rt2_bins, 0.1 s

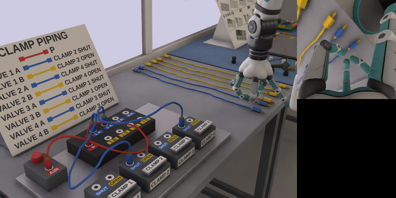R 388 -170 39, 1 1 -100, 18 98 1, 18, tips 0 -17 133, 111 -36 131, 10 14 132, -10 14 132, -110 -35 132. Base. Camera -2 843 558, 57 -69 -45, -77 -64 -1

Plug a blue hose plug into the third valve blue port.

0 128 128 127 128 128 129 226 128 128 128 128 128 128 128 128 128 128 128 128 128 128 128 128 128 128
